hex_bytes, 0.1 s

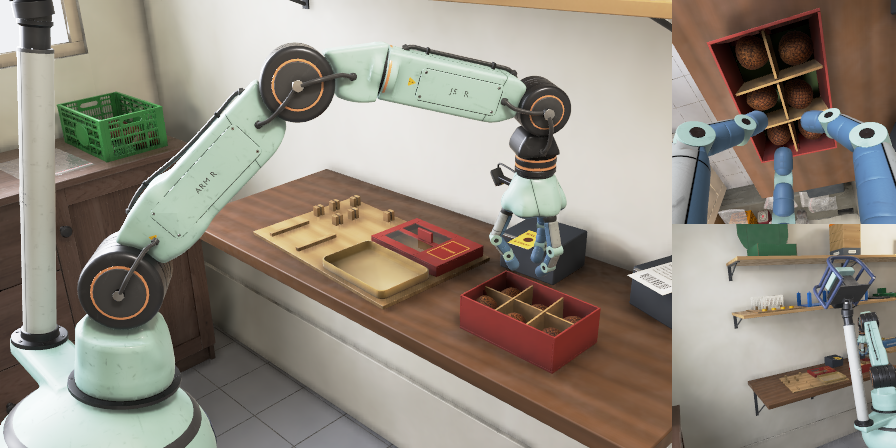R 277 539 1026, 1 100 1, 100 -1 -8, 34, tips 0 -25 146, 22 13 146, -22 12 147. Base. Camera 675, -2 41 91, 100 5 0

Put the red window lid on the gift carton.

8987B480276F822798C11800800800800800800800800800800800800
